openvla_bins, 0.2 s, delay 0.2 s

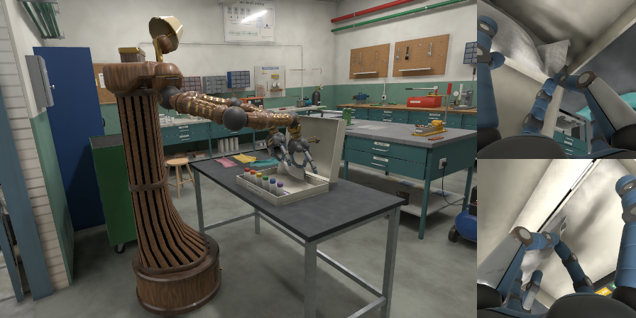R 370 39 1631, 28 89 37, -88 39 -27, 0, tips 0 -8 174, 116 0 177, -3 11 174, -115 0 177. L 268 -3 1810, 28 89 37, -90 37 -21, 0, tips 0 8 178, 116 0 177, 2 -11 182, -115 0 177. Base. Camera 590, -5 -97 -26

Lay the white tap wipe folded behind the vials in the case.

121 139 127 128 128 128 0 128 128 128 128 128 128 128 128 128 128 128 128 121 139 127 128 128 128 0 128 128 128 128 128 128 128 128 128 128 128 128 128 128 128
